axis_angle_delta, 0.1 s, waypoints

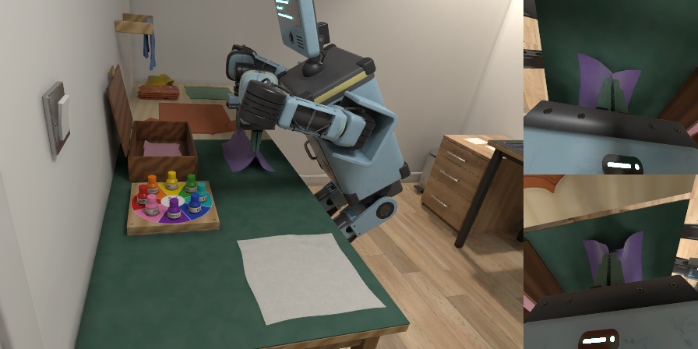R 349 -167 88, 0 0 -100, -99 -12 0, 3. L 326 57 87, 0 0 -100, 99 10 0, 2. Base. Camera 565 1166 551, -22 -87 -44, -98 19 11

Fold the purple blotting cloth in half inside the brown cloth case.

right position: 0.0 -0.1 3.8; rotation: -0.72 -0.34 -0.61 0.4; gripper: 0.3
left position: 0.1 0.1 3.8; rotation: 0.02 -0.79 0.61 0.2; gripper: 0.3
base: 0.0 0.0 0.0
